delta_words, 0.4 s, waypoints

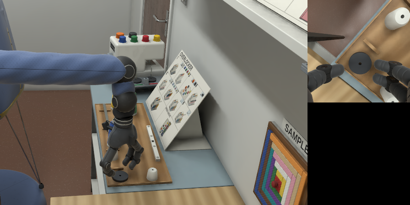R -48 861 1205, -1 100 0, 65 0 76, 57, tips 0 -40 166, 15 39 167, -15 39 167. Base. Camera 905, 3 45 89, 100 -8 0

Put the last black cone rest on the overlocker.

R right 1 down 27 away 3 ccw 3 close 1t500500500i500500500m500499501
